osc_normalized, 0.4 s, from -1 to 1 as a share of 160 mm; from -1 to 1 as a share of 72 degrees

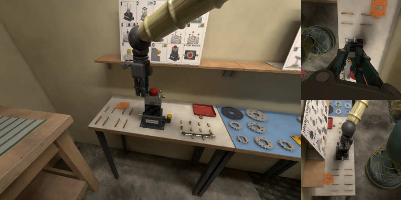R 622 53 222, 0 1 -100, 92 -39 0, 19. Camera 138 2 508, 82 2 -57, 2 -100 0

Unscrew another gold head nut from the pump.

[-0.057, 0.004, -0.002, -0.001, -0.004, 0.356, 0.99]
